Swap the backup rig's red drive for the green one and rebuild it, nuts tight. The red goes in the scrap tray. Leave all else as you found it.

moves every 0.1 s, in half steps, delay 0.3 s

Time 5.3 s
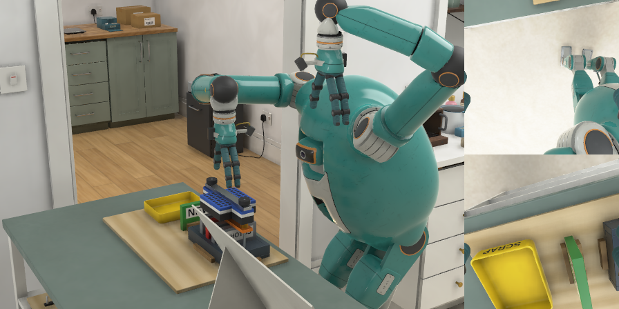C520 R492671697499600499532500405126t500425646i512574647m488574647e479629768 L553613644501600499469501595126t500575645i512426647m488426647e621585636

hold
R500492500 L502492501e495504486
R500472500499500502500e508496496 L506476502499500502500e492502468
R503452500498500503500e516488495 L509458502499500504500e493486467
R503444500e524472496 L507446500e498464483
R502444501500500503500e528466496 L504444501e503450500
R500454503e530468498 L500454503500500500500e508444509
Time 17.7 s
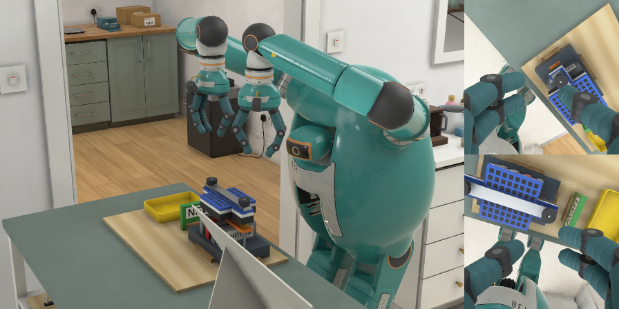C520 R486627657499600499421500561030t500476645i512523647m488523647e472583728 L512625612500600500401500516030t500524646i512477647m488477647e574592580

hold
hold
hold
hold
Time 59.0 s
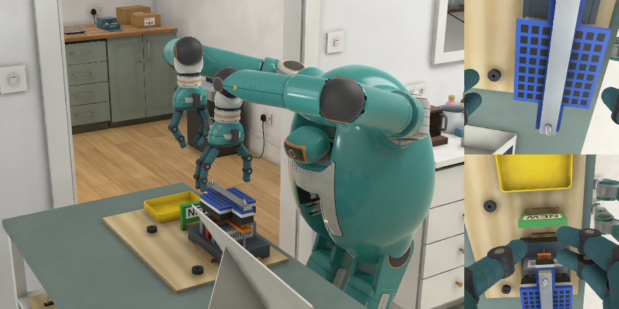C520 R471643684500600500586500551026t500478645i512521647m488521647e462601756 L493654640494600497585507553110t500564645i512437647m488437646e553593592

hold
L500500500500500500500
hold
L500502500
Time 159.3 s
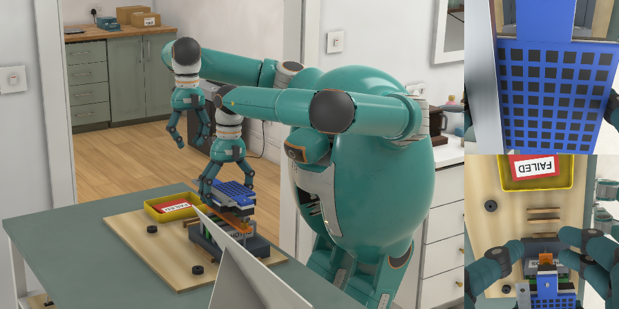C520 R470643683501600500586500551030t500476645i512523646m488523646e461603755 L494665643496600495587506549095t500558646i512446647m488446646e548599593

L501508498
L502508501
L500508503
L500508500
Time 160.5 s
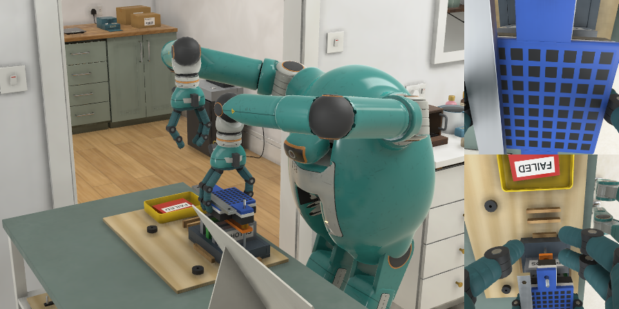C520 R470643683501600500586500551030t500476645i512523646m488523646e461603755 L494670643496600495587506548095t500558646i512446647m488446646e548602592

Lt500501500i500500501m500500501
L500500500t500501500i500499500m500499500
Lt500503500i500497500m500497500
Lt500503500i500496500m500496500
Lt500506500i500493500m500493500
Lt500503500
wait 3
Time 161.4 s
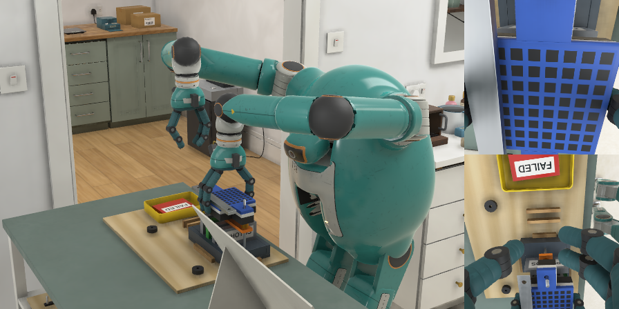C520 R470643683501600500586500551030t500476645i512523646m488523646e461603755 L494670643496600495588506548106t500563646i512440647m488441647e548602592

L500494500
L500482500t500499500
L500462500
L500438500e509462504
L483434496502500501500
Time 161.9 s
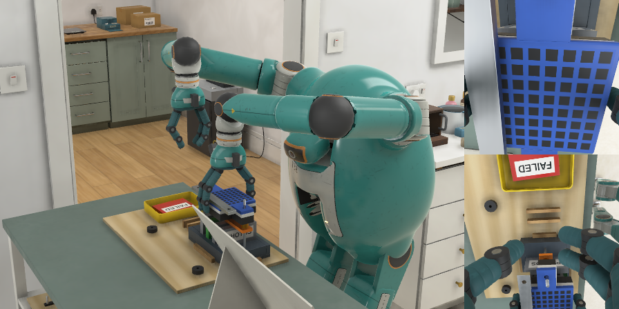C520 R470643683501600500586500551030t500476645i512523646m488523646e461603755 L494669643496600495588506548110t500565646i512437647m488437647e548602592

L457454489504498501500
L446478486
L457492489
L475498494
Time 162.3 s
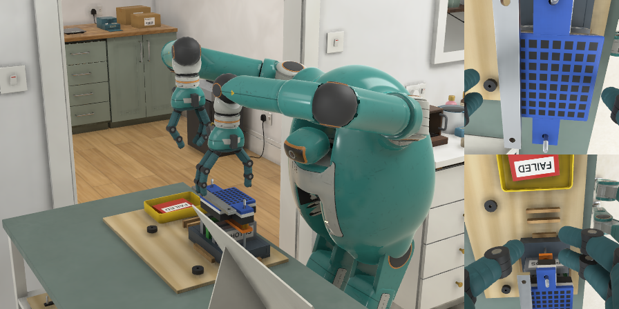C520 R470643684501600500586500551030t500476645i512523646m488523646e461603755 L492657642495600496587506548109t500564646i512437647m488437647e550595593

L491500499
L498500499502500501500
hold
hold
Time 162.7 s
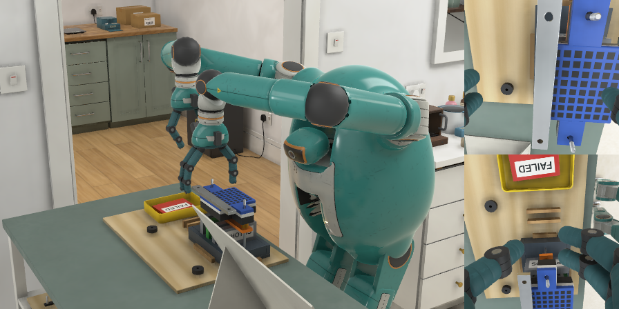C520 R470643683501600500586500551030t500476645i512523646m488523646e461603755 L483655640496600497587505549109t500564646i512437647m488437647e546596596

Lt500501500m500499500
Lt500504500i500496500m500496500
Lt500507500i500493500m500493500
Lt500509500i500491500m500491500
Lt500507500i500493500m500493500
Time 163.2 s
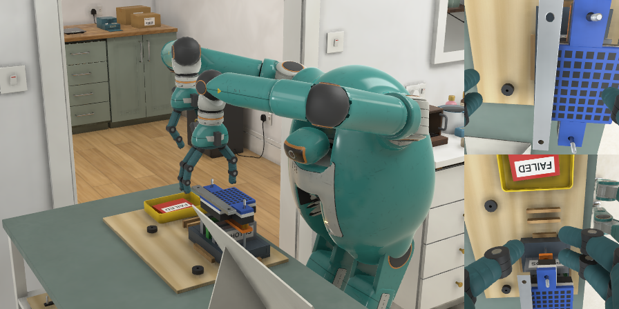C520 R470643683501600500586500551030t500476645i512523646m488523646e461603755 L483655640495600498587505549110t500564646i512437647m488437647e546596596

hold
hold
hold
hold
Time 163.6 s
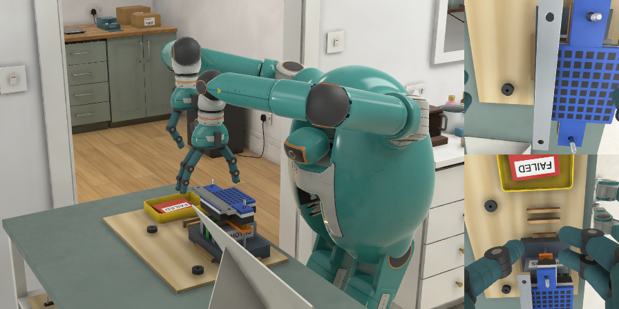C520 R470643683501600500586500551030t500476645i512523646m488523646e461603755 L483655640495600498587505549126t500575645i512426647m488426647e546596596

Lt500491500i500508500m500508500
Lt500488500i500512500m500512500
Lt500489500m500511500
Lt500492499i500510499m500511499
Lt500493500i500510500m500511500
Lt500494500i500511500m500511500
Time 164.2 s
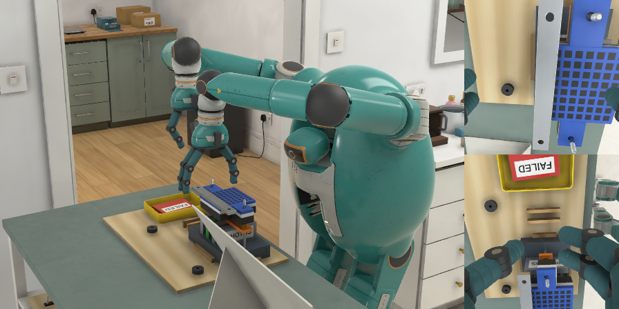C520 R470643683501600500586500551030t500476645i512523646m488523646e461603755 L483655640495600498587505549116t500567646i512434647m488434647e546596596

Lt500494500i500511500m500512500
Lt500493500i500511499m500510499
Lt500493500i500504500m500505500
Lt500492500i500504499m500503499
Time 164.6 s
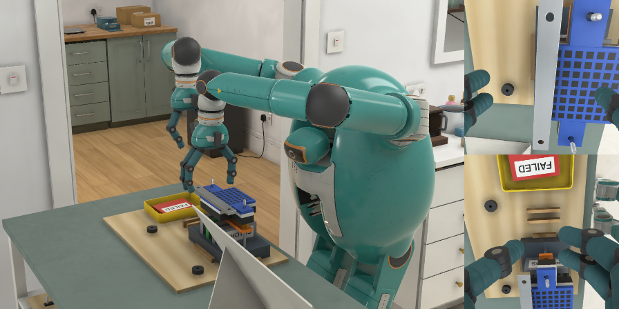C520 R470643683501600500586500551030t500476645i512523646m488523646e461603755 L483655640495600498587505549091t500557646i512448647m488449647e546596596

Lt500498499i500501500
Lt500499500i500505499m500504499
Lt500499500i500501499m500500499
Lt500499500i500501500m500500499
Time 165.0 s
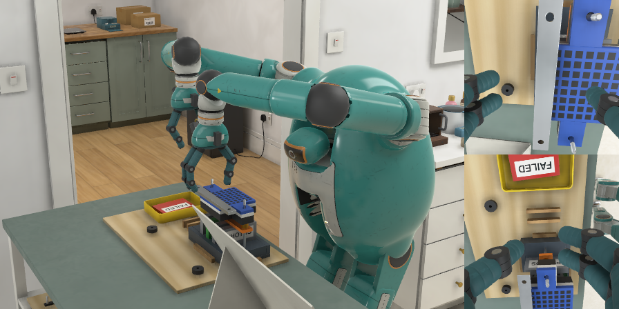C520 R470643683501600500586500551030t500476645i512523646m488523646e461603755 L483655640495600498587505549075t500548646i512456646m488457646e546596596

Lt500494500i500503500m500503500
Lt500497499i500499500m500499500
Lt500497500i500502499m500501500
Lt500500499i500498499m500498500
Lt500500499
Li500498500
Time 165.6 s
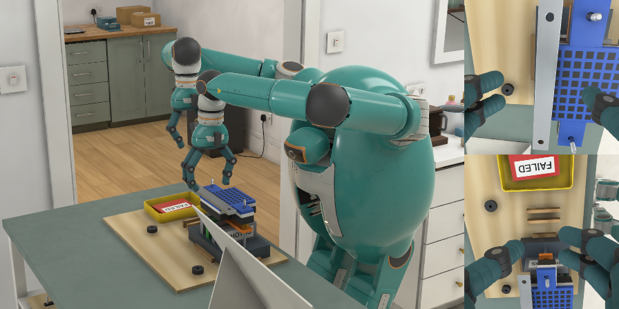C520 R470643683501600500586500551030t500476645i512523646m488523646e461603755 L483655640495600498587505549068t500544645i512459645m488459645e546596596

hold
Lt500495494i500508489m500508489
Lt500490489i500512486m500511486
Lt500488487i500511488m500510488
Lt500491490i500509494m500509494
Lt500495495i500503498m500503498
Lt500497498i500504499m500504499
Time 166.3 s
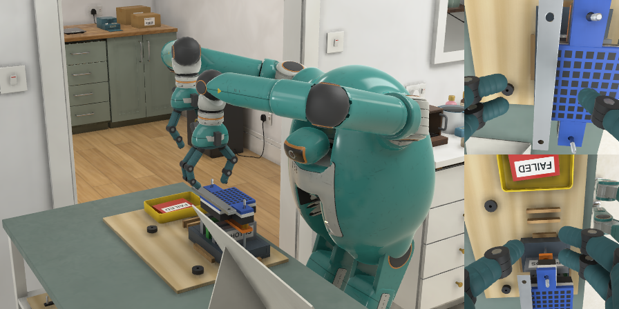C520 R470643683501600500586500551030t500476645i512523646m488523646e461603755 L483655640495600498587505549055t500539639i512466636m488466636e546596596

Lt500497501i500501500m500501500
Lt500505505i500503499m500503499
Lt500498500i500501500m500501500
Lm500501500
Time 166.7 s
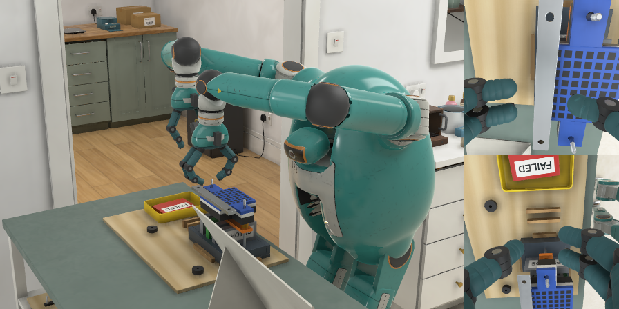C520 R470643683501600500586500551030t500476645i512523646m488523646e461603755 L483655640495600498587505549039t500529629i512473631m488473631e546596596

hold
hold
L501508498
L503518495
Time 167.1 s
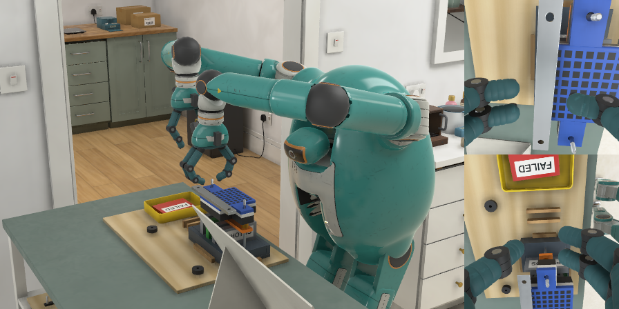C520 R470643683501600500586500551030t500476645i512523646m488523646e461603755 L483655640495600498587505549036t500528630i512475630m488475630e546596596

L505534489498502499500
L507544487
L505542489
L504532491t500497500i500504500m500504500
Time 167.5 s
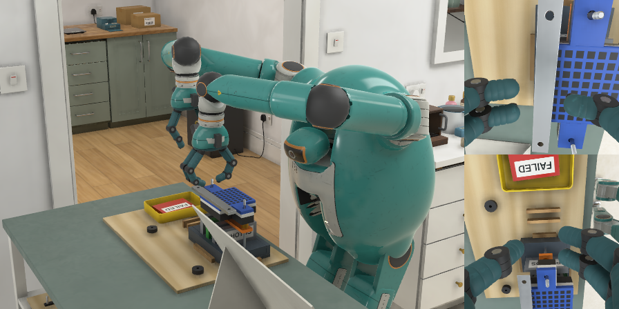C520 R470643684501600500586500551030t500476645i512523646m488523646e461603755 L484657640495600498587505549035t500526629i512475630m488475630e546597595

L503520495t500496500i500505500m500505500
L501510498i500505500
Lt500497500i500505500m500505500
Li500505500m500505500
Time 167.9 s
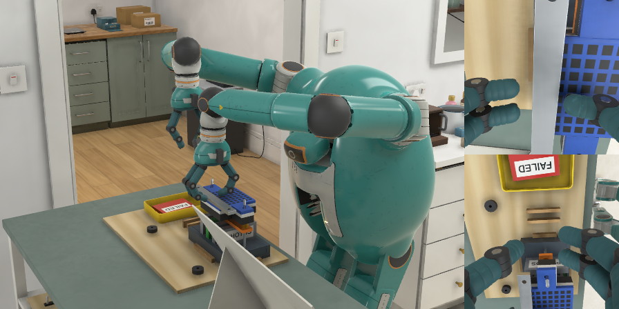C520 R470643683501600500586500551030t500476645i512523646m488523646e461603755 L485666637496600497588505548033t500526629i512475630m488476630e547602593

Lt500497500i500505500m500505500
Lt500497500i500505500m500505500
Lt500496500i500505500m500505500
Lt500501500i500501500m500501500
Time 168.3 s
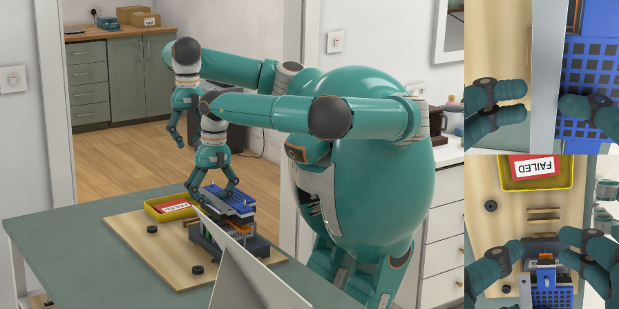C520 R470643684501600500586500551030t500476645i512523646m488523646e461603755 L485667637496600497588505548024t500522629i512481630m488481630e547602593

Lt500498499i500502499m500502499
L500502500t500495497i500504497m500504497
Lt500493497i500505497m500505497
L500494500e502490504
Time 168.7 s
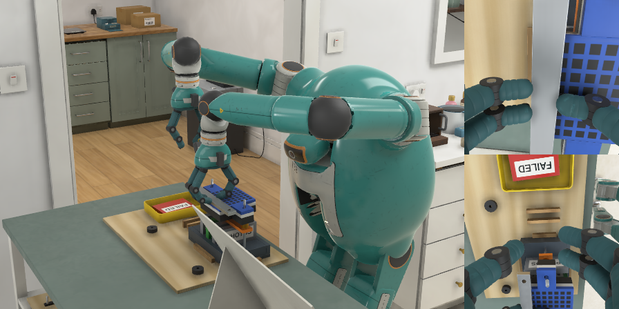C520 R470643684501600500586500551030t500476645i512523646m488523646e461603755 L485667637496600497588505548018t500521629i512485631m488485631e547602593

L500484500t500493498i500506498m500506498
L500466500
L503458502t500493497
L516450512501500498500
L531456522502500494500
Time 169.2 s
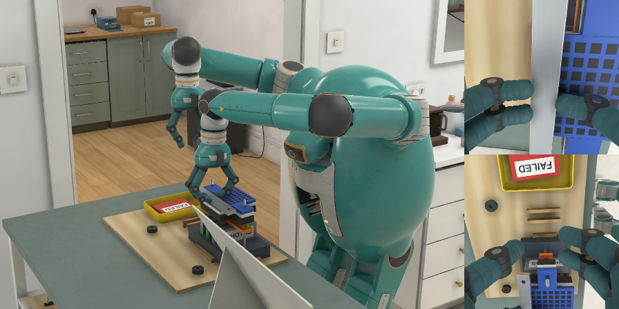C520 R470643683500600499586500551030t500476645i512523646m488523646e461603755 L485665637495600497588505548017t500519629i512486630m488486630e547601594

L537480527502498494500
L535504523503498495500
L522514513502498497500
L508514506
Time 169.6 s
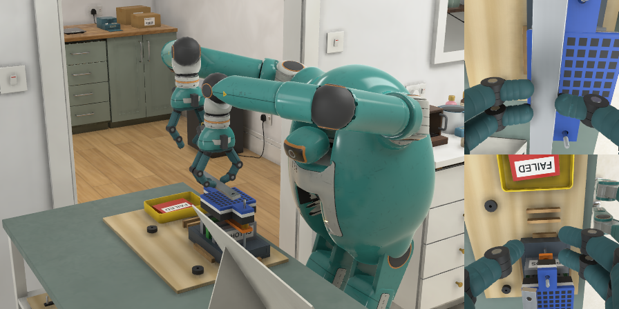C520 R470643683501600500586500551030t500476645i512523646m488523646e461603755 L489656640497600498588503548016t500519629i512486631m488486631e549596594

L502510501501500498500
hold
hold
hold
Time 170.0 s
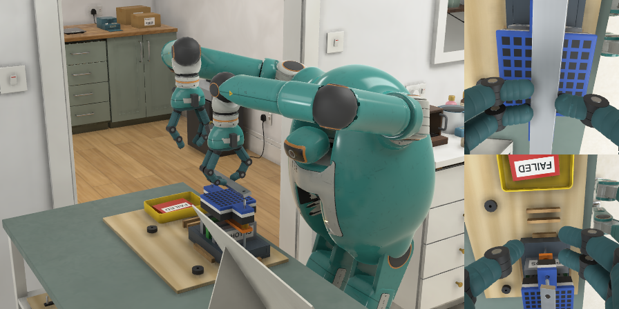C520 R470643683501600500586500551030t500476645i512523646m488523646e461603755 L494658643500600499587501549016t500519629i512486631m488486631e550597593

L500502500495500507500
L501508498487500518500
L503510500487498522500e511484495
L503510500e507490497
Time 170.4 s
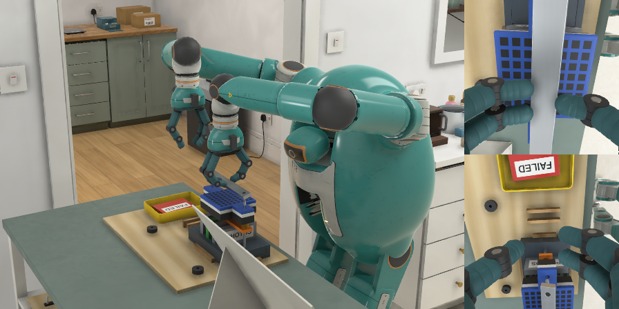C520 R470643683501600500586500551030t500476645i512523646m488523646e461603755 L494658643500600500587501549016t500519629i512486631m488486631e550597593

L500510500
L498510499
L500514500
L502512501
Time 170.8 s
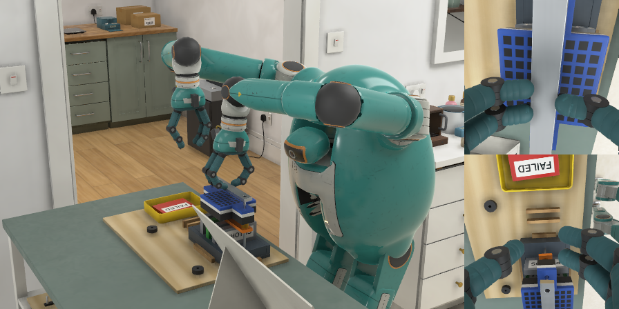C520 R470643684501600500586500551030t500476645i512523646m488523646e461603755 L494660643489599493586514549016t500519629i512486631m488486631e551595592

L500510500
L500510500
L500510500
L500508500
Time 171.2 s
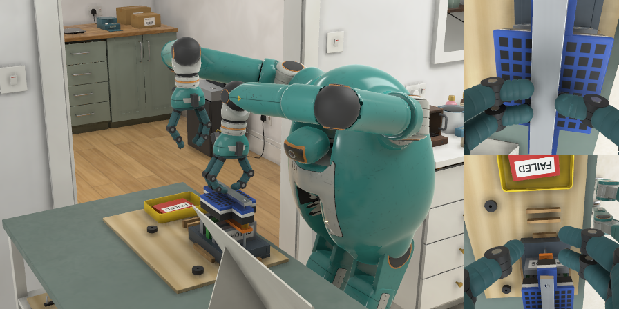C520 R470643683501600500586500551030t500476645i512523646m488523646e461603755 L494663643489599493586513549016t500519629i512486631m488486631e551596592

hold
hold
hold
L500502500t500497499i500503499m500503499
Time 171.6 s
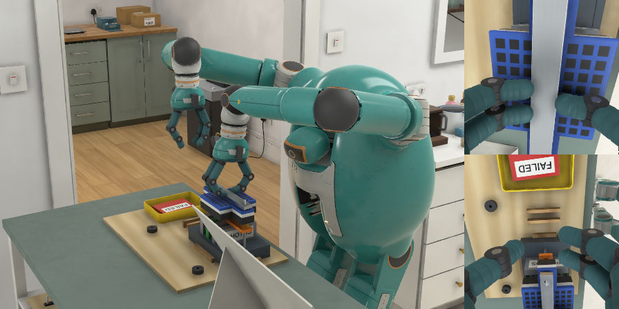C520 R470643683501600500586500551030t500476645i512523646m488523646e461603755 L494665643489599493586513549016t500519629i512486631m488486631e551598592

Lt500501500i500499500m500499500
Lt500502500i500498500m500498500
Lt500503500i500497500m500497500
Lt500504500i500495500m500495500
Lt500506500i500491500m500491500
Lt500504500i500492500m500492500
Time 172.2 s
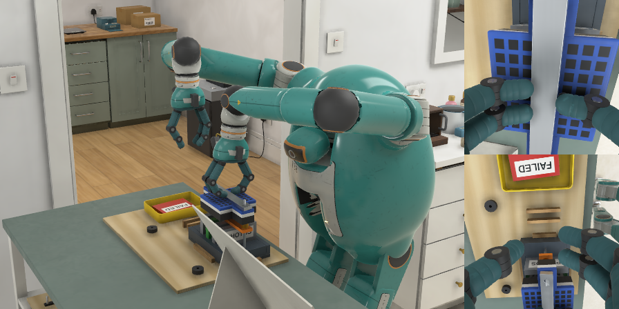C520 R470643683501600500586500551030t500476645i512523646m488523646e461603755 L494665643489599493586513549018t500520630i512485631m488485631e550598592

hold
hold
hold
hold
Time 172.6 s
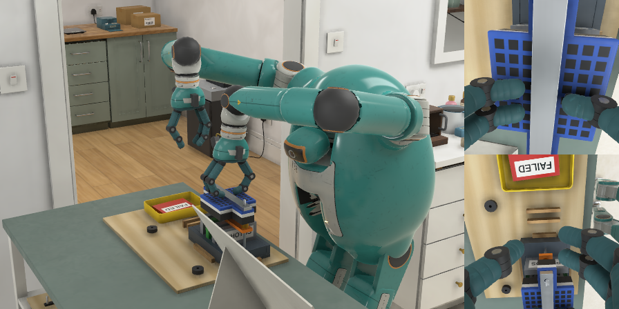C520 R470643683501600500586500551030t500476645i512523646m488523646e461603755 L494665643489599493586513549031t500526629i512477631m488477631e550598592

L500490500501500498500
L499478502503502495500
L497462500505502489500
L498452499509500484500
L500458500509500487500
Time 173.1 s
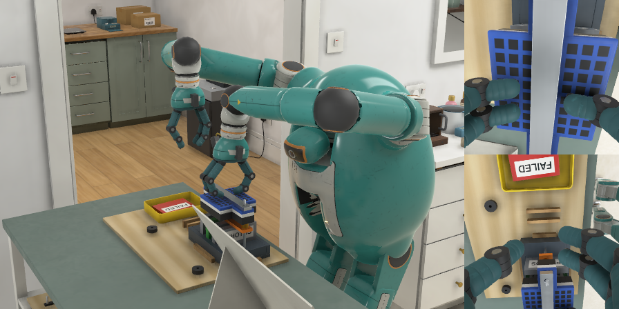C520 R470643683501600500586500551030t500476645i512523646m488523646e461603755 L494665643489599493586513549034t500526630i512475631m488475631e551598592

L500472500506500492500
L500486500
hold
hold
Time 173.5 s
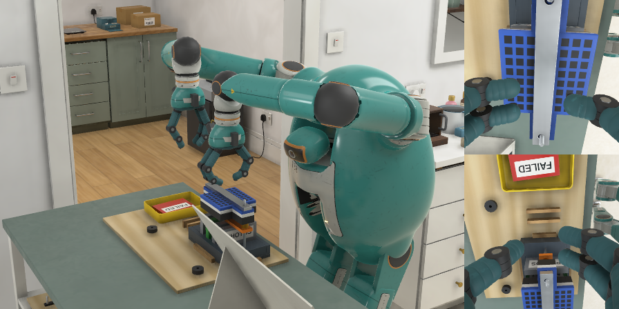C520 R470643684501600500586500551030t500476645i512523646m488523646e461603755 L494656643498600499587502549034t500526630i512475631m488475631e550595593

hold
Lt500502502i500498502m500498502
Lt500511510i500488510m500488510
Lt500529517i500470516m500470516
Lt500538514i500463513m500463513
Lt500535505i500469506m500469506
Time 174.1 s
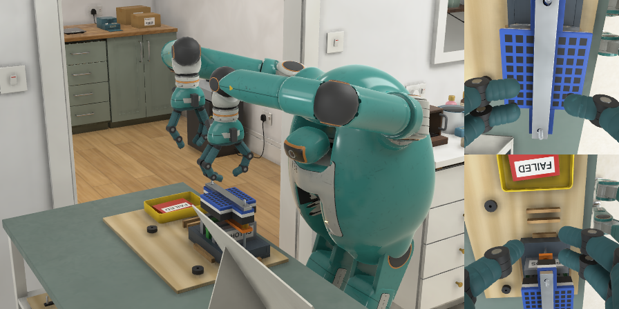C520 R470643683501600500586500551030t500476645i512523646m488523646e461603755 L494654643500600500587500549034t500527630i512475631m488475631e550595593

Lt500522499
Lt500510498i500489499m500489499
hold
hold
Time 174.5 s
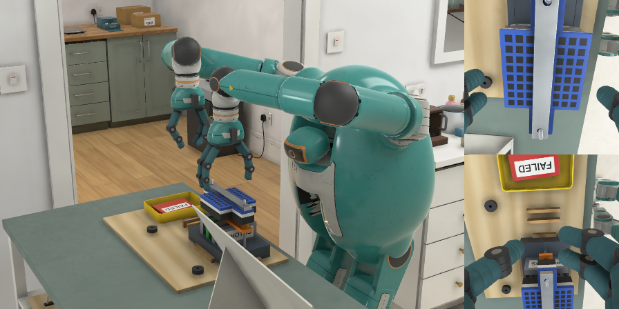C520 R470643683501600500586500551030t500476645i512523646m488523646e461603755 L494654643500600500587500549111t500565647i512437648m488437648e550595593

Lt500491500i500509500m500509500
Lt500494501i500502500m500502500
Lt500494502i500504501m500504501
Lt500498499i500503499m500503499
